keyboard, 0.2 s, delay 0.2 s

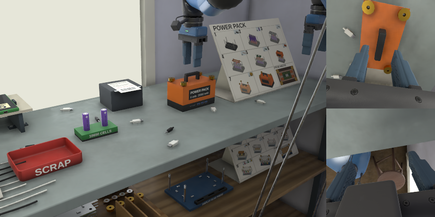R 542 229 1190, 0 100 0, 80 0 60, 94. L 99 261 1133, 0 100 0, -60 0 80, 40. Base. Camera 417, 0 36 93, 100 0 0

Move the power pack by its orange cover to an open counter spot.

-
